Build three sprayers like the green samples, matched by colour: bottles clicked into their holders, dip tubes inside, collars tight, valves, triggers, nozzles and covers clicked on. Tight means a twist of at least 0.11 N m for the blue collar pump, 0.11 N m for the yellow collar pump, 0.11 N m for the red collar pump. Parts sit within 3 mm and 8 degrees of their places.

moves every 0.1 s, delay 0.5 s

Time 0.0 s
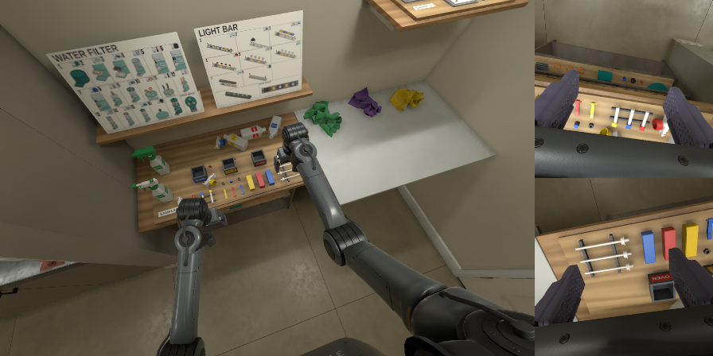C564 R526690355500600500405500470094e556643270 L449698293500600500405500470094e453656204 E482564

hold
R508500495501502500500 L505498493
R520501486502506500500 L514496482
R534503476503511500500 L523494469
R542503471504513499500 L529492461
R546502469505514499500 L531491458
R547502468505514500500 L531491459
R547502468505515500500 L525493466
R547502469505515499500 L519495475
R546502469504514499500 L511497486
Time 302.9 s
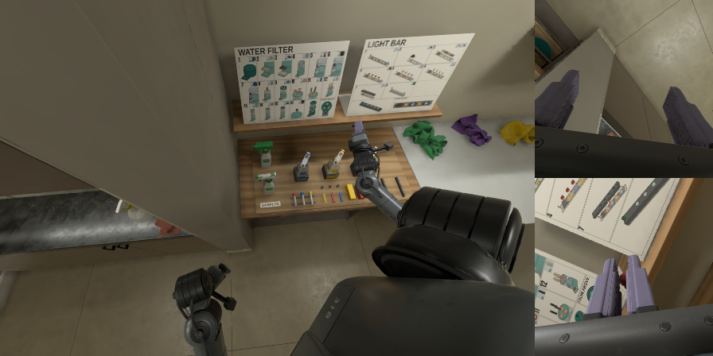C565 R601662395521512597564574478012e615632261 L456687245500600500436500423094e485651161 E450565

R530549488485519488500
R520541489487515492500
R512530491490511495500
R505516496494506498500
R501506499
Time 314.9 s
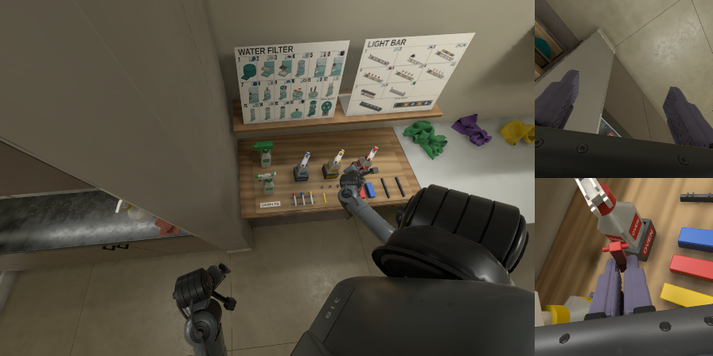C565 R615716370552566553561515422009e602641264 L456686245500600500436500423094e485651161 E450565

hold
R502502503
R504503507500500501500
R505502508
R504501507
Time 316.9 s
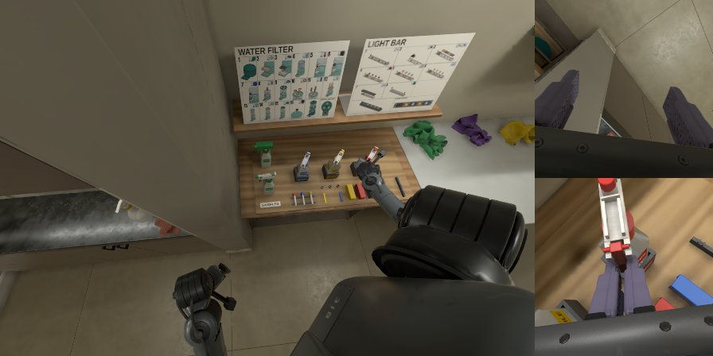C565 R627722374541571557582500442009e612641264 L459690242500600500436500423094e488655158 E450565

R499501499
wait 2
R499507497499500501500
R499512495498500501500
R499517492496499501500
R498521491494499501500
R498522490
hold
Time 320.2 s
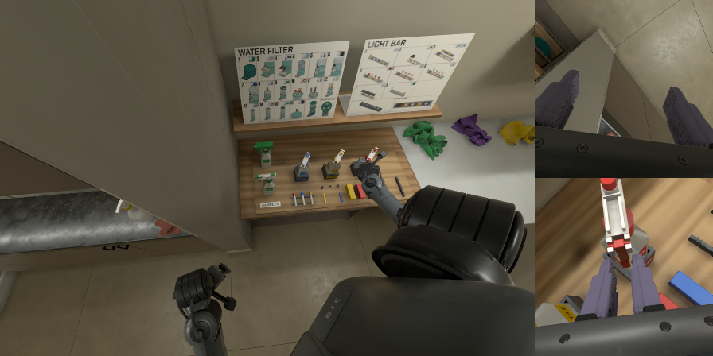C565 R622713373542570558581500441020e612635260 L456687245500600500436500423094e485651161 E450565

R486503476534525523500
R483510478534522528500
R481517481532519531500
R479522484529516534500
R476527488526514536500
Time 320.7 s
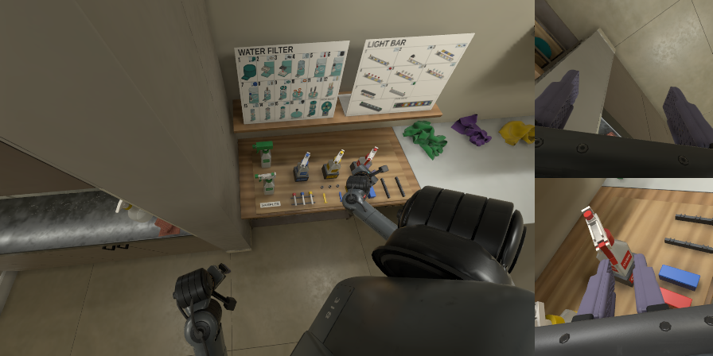C565 R617701358563550560553528420024e600640251 L455687245500600500436500423094e485651161 E450565

R475531490523513538500
R472534492519512540500
R472536494515511541500
R471537496511510542500
R470537498508508542500
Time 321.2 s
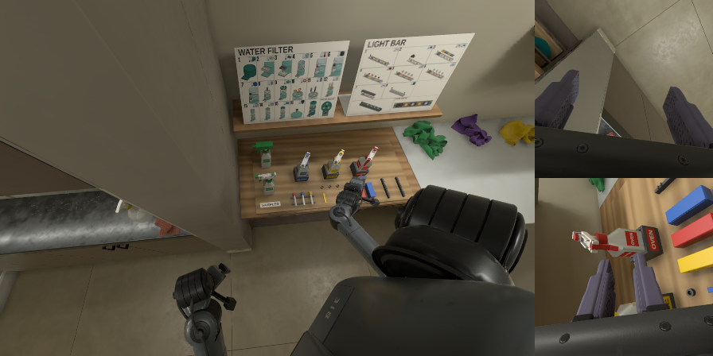C565 R607709347558549565490583446024e586643237 L455687245500600500436500423094e485651161 E450565

R469537499504508542500
R470535500501507541500
R473529501499505535500
R479523500498504528500
R488513500498502516500
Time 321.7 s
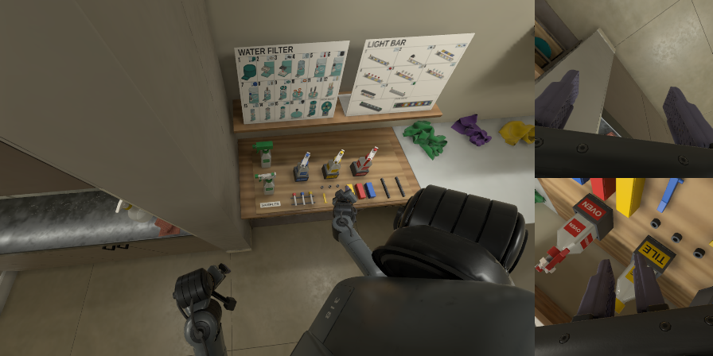C565 R591728344530563572423560479024e581642232 L456687245500600500436500423094e485651161 E450565

hold
hold
hold
hold
hold
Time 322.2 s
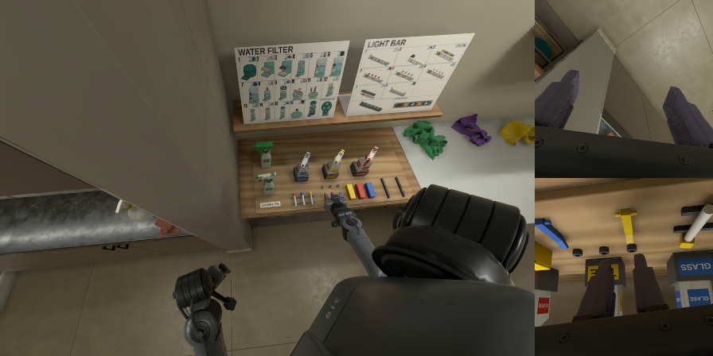C565 R577744344494570571400501490024e581645238 L456687245500600500436500423094e485651161 E450565

R500510505
R500519509500501500500
R500519510
R500515506
R500508502
hold
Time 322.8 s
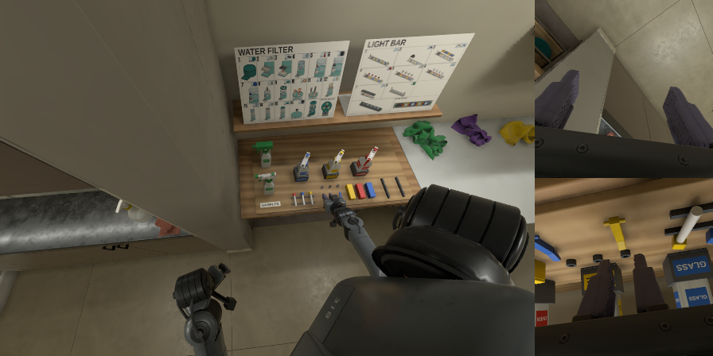C565 R577745344493571570400500490024e581645240 L456687245500600500436500423094e485651161 E450565

hold
R500500500500500500476
hold
hold
hold
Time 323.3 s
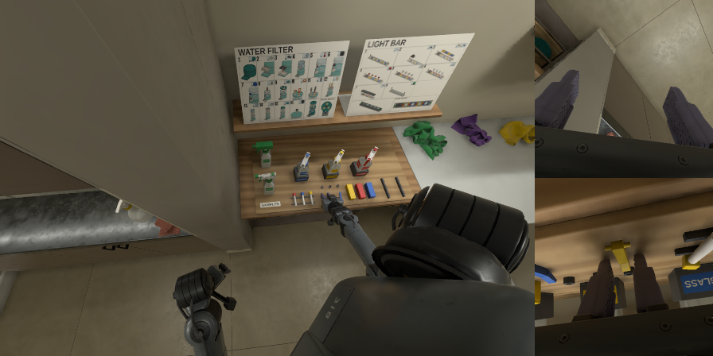C565 R577753348494571571400500491024e580647247 L456687245500600500436500423094e485651161 E450565

hold
hold
hold
hold
R500490500
R501479499500498497500
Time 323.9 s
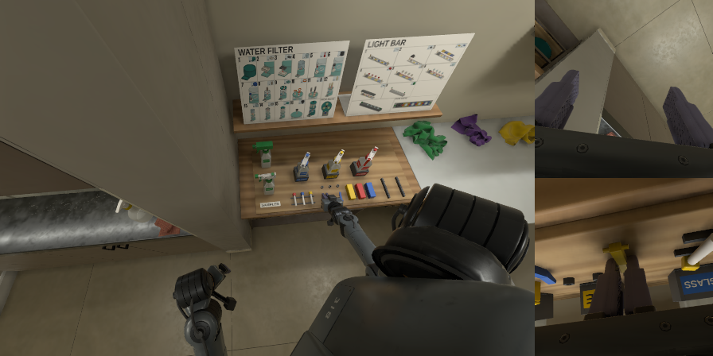C565 R577753348494571571400500491009e580647247 L456687245500600500436500423094e485651161 E450565

R504477491499492486500
R507478485499485475500
R506478485498479468500
R504478489496476464500
R501479496494475463500
R498479501492475463500
R496479507490475463500
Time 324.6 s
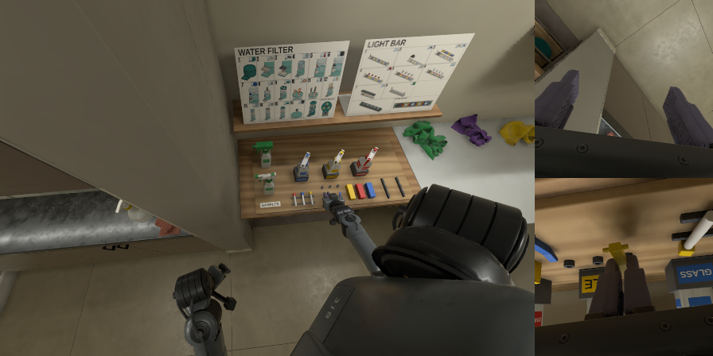C565 R578744345498572569403514482009e583644238 L456687245500600500436500423094e485651161 E450565

R495480512489475464500
R494481517487475465500
R494482521485475465500
R495483525483475466500
R498484528481475467500
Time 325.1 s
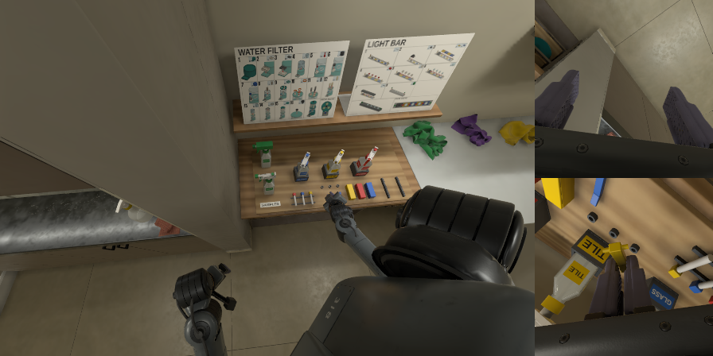C565 R579732342517574565449563441009e593640238 L456687245500600500436500423094e485651161 E450565

R501486531480475468500
R503488532479476469500
R505490528481480475500
R506493522485485482500e499495535
R504497511491492490500
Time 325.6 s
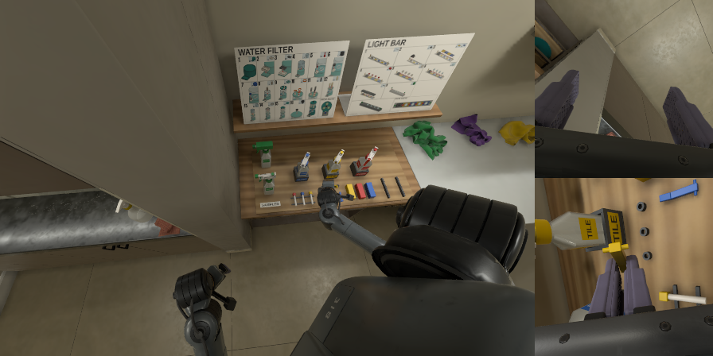C565 R576722353536574557526551418009e598643262 L455687245500600500436500423094e485651161 E450565

hold
R500500500
hold
R500500501
R502501504
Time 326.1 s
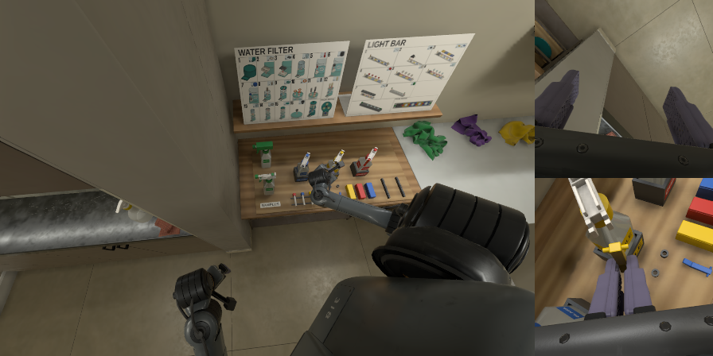C565 R578717367551571549568501427009e599641284 L456687245500600500436500423094e485651161 E450565

R504503508
R505502508
R504501506
R502501504
R500500503500499500500
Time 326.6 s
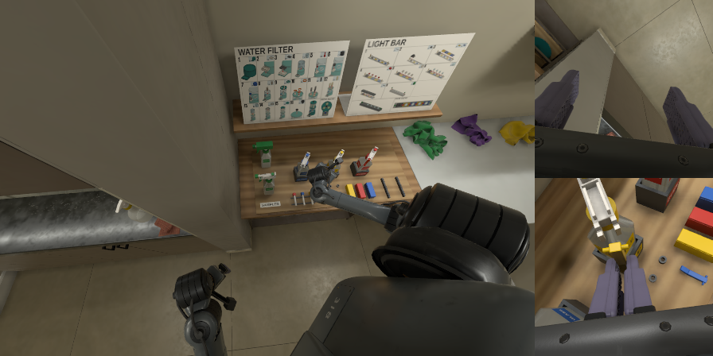C565 R578717368551571548569500427009e599641284 L456686245500600500436500423094e485651161 E450565

R500500502500494500500
R502500501500488500500
R502500501500485500500
R502500501500486501500
R503500503500491501500
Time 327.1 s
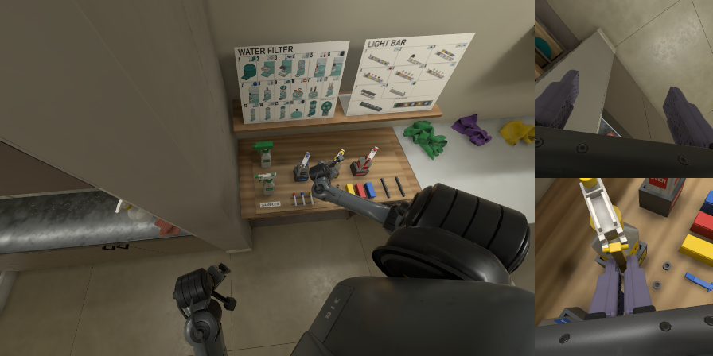C565 R580718371551571549569500428009e598641284 L455686245500600500436500423094e485651161 E450565

R503500504
R501503504
R501506501
R500505500
hold
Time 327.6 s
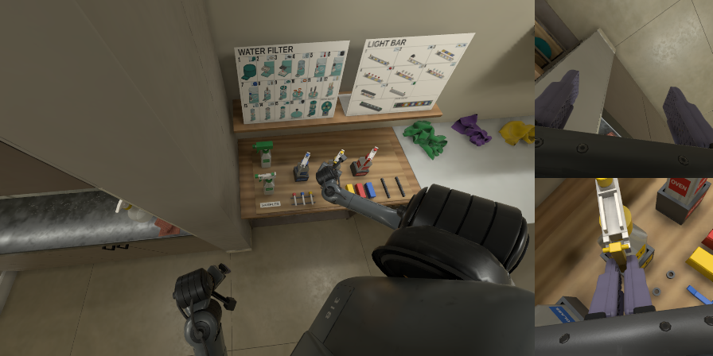C565 R581718372539571558583501444009e606638278 L456686245500600500436500423094e485651161 E450565

hold
R500506498499500499500
R501510496498499499500
R501514494496499500500
R501518493495499500500
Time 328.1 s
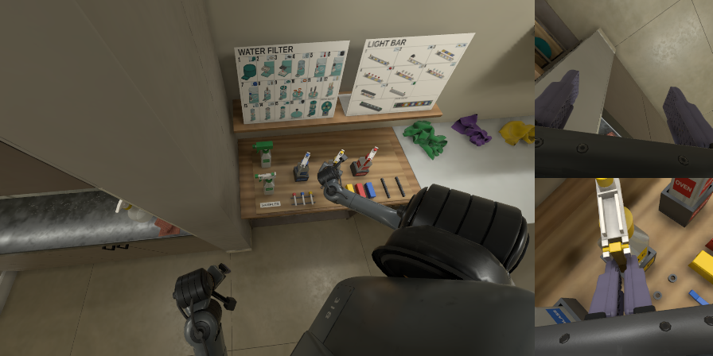C565 R582719373539571559583501444009e605638278 L456686245500600500436500423094e485651161 E450565

R501518493
hold
hold
R500513494495500501500
R500508496496500502500
R499503498498500502500e498502495
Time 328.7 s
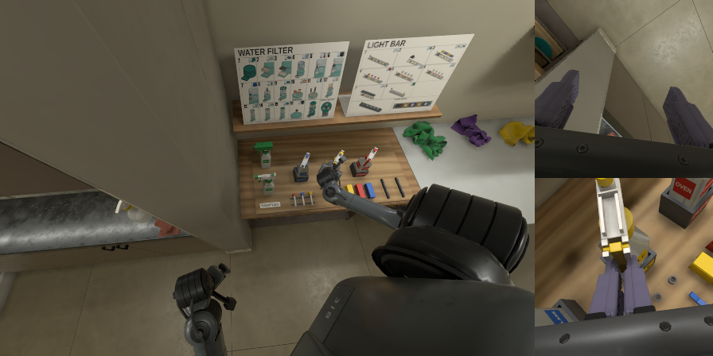C565 R582720373540569560583500445009e605638279 L456687245500600500436500423094e485651161 E450565

R499499499499500501500e498501496
R499498500
hold
hold
R499499500501500500511
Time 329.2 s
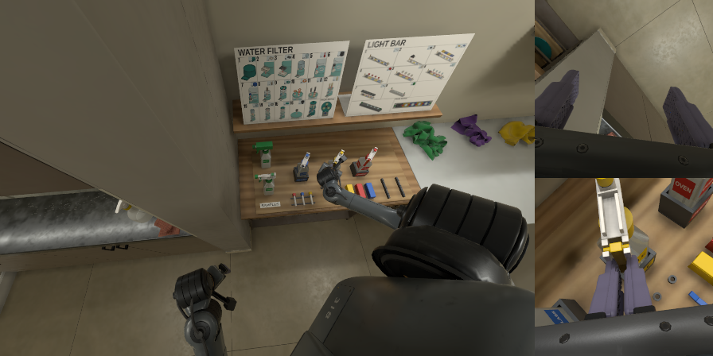C565 R582719373539571559583500444009e605638278 L456687245500600500436500423094e485651161 E450565

hold
hold
hold
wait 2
R501500500
hold
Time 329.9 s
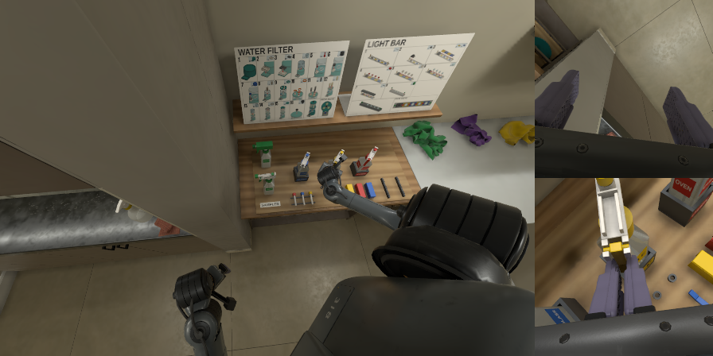C565 R582719373539571558583500444009e605639278 L456686245500600500436500423094e485651161 E450565

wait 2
R496489493
R492477487501501501504
R489476484505507509500
R488482484509514518500
R490492485513521527500
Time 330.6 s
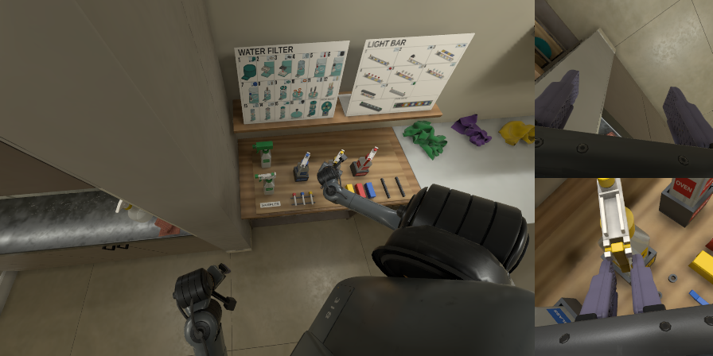C565 R582719373539571559583501444020e605639278 L456687245500600500436500423094e485651161 E450565

R494501488516526533500
R499510491516528536500
R504516494514529538500
R509522495512529539500
R513527494511528539500
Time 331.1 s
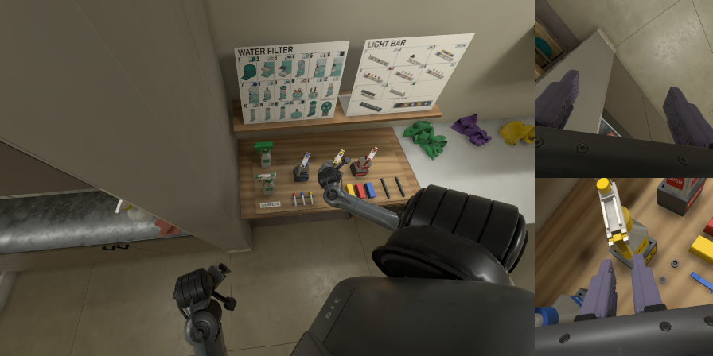C565 R577709366534572560572522434024e607638267 L456687245500600500436500423094e485651161 E450565

R516531493509528540500
R519533492507529540500
R521533490505529540500
R523533486503528541500
R526532480501529541500
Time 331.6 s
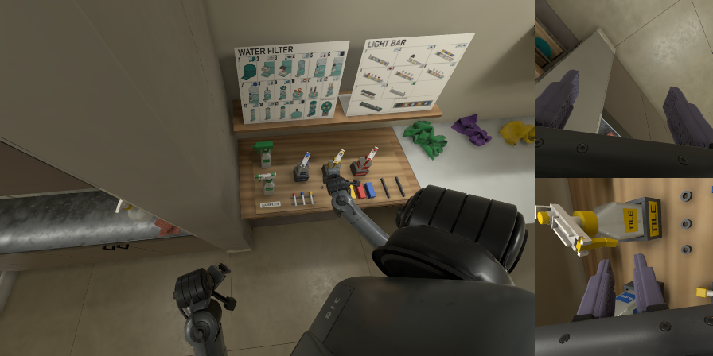C565 R579717362517573566497567426024e592643245 L456687245500600500436500423094e485651161 E450565

R527529476500529538500
R522522478499525530500
R518515482498519521500
R510507490499510511500
R504502496
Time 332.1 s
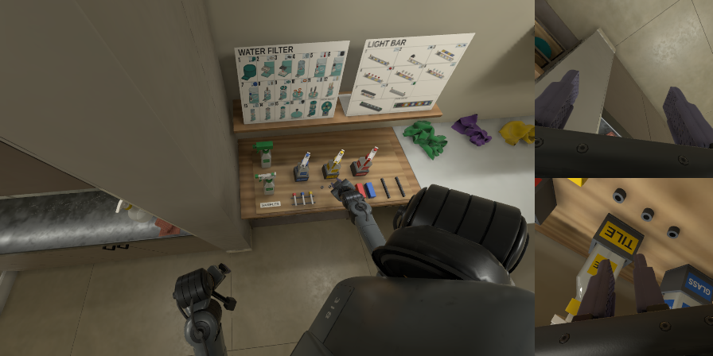C565 R590735356498572570418539458024e583645243 L456687245500600500436500423094e485651161 E450565

hold
hold
hold
hold
R500510504499502500500
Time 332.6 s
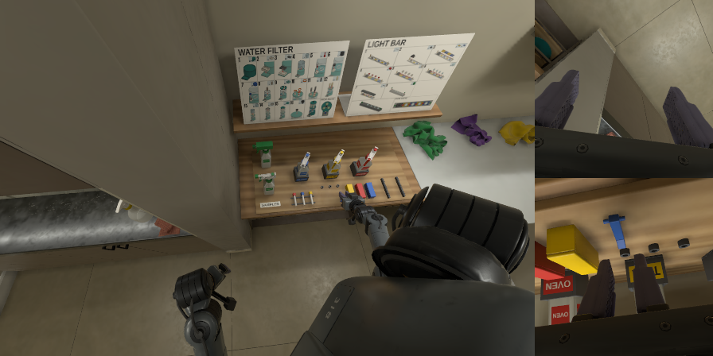C565 R599744346492570571401500490024e582646244 L456687245500600500436500423094e485651161 E450565

R500520508499503500500
R498520510
R500515506
R500508503
hold
hold
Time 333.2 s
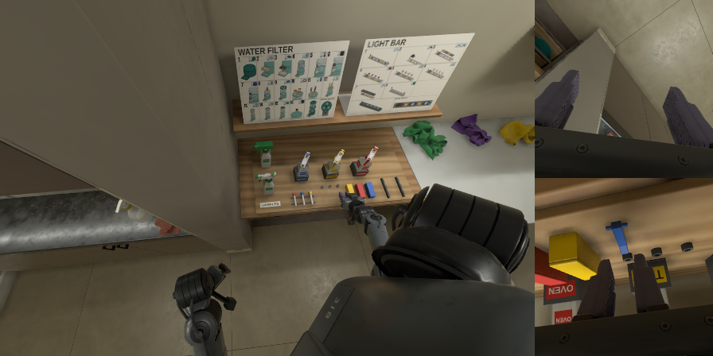C565 R599748348494571570400500492024e582647249 L455687245500600500436500423094e485651161 E450565

R500500499500500500476
hold
hold
hold
hold
hold
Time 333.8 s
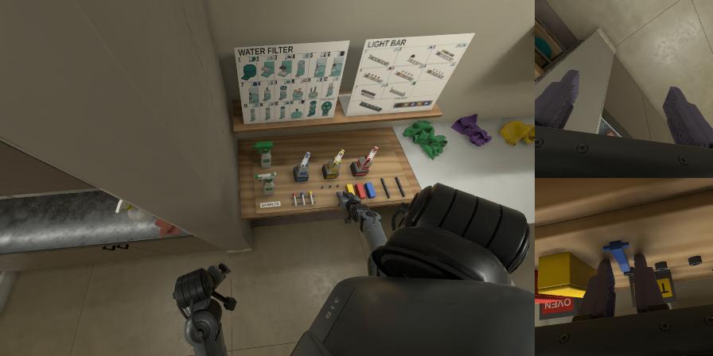C565 R599752350494571570400500492024e582648254 L456687245500600500436500423094e485651161 E450565

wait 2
R499489500
R497478498499497498500e496498480
R488477493495486491500
R477480488491475485500
R469480487488468480500
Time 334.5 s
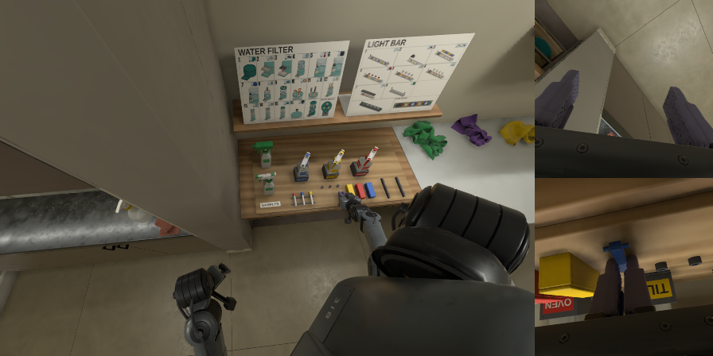C565 R599752350494571570400500492009e582648253 L456687245500600500436500423094e485651161 E450565

R464479488488464476500
R462478493490463473500
R461478497492463472500
R459478502493463471500
R457479507494463471500
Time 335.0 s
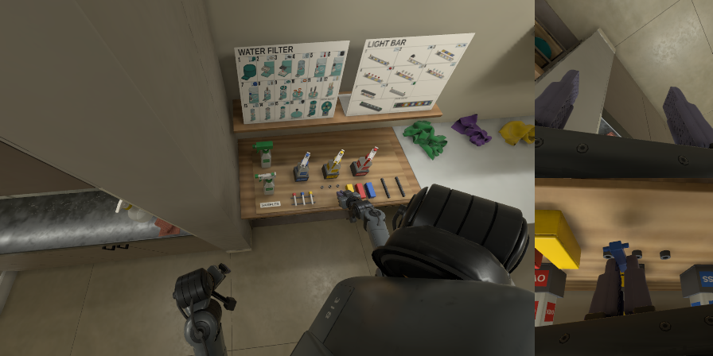C565 R590741345489581558410517459009e586644242 L456686245500600500436500423094e485651161 E450565

R456480512496463471500
R456481515497464470500
R458483517497465468500
R461485518497467467500
R467488520497471467500
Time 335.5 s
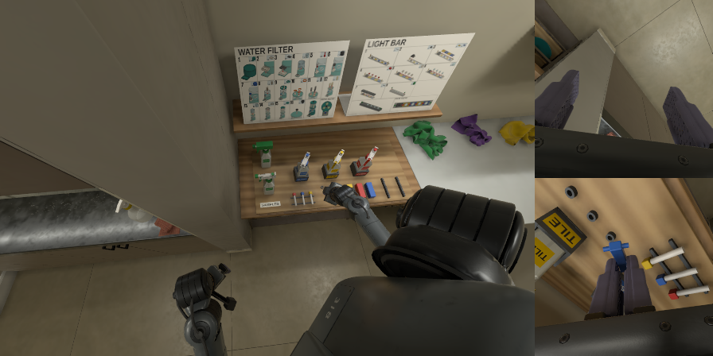C565 R568729345502591541476540412009e598641246 L456686245500600500436500423094e485651161 E450565

R471489521498474467500
R475491520499478470500
R480494517500482476500
R488498509500489487500
R496500502499496496500
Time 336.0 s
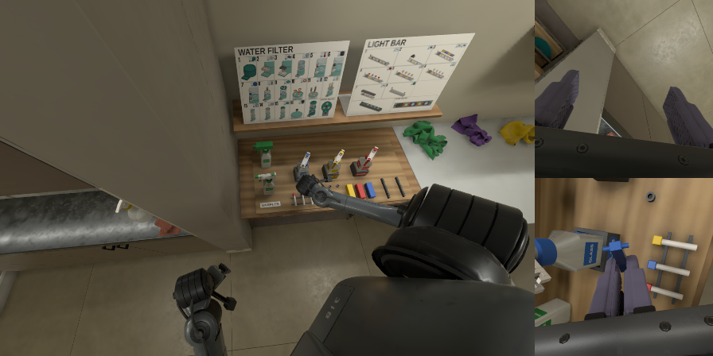C565 R547720354530584546554524420009e603635293 L456686245500600500436500423094e485651161 E450565

R500501499
hold
hold
hold
R501501504501500500500
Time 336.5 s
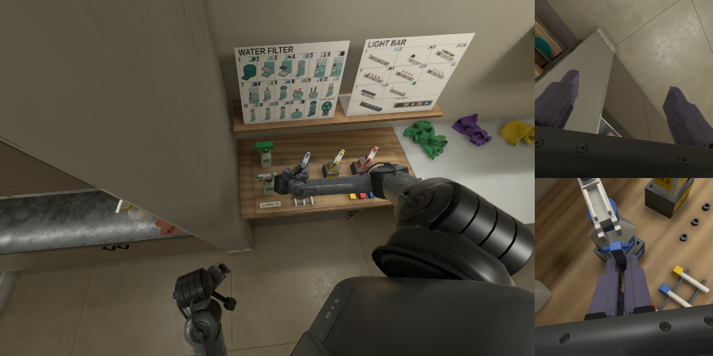C565 R538717362544571556578500438009e589631313 L456686245500600500436500423094e485651161 E450565

R503503508
R504502509501500499500
R504502506
R501501505
R500500503500499500500
R500500502500493500500
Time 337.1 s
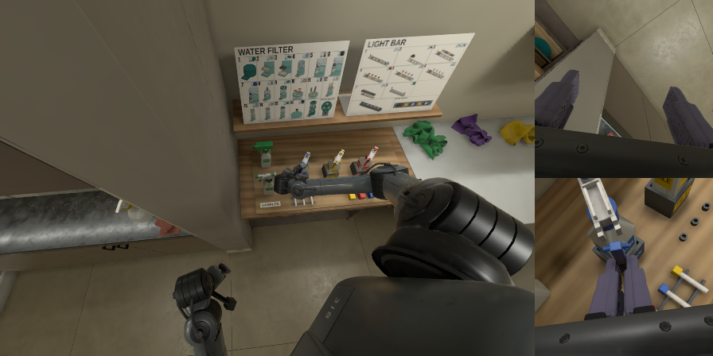C565 R538717363544570556578500438009e589632313 L456687245500600500436500423094e485651161 E450565

R502500501500488500500
R502500501500486500500
R502500501500486500500
R502500503
R503500505500497500500
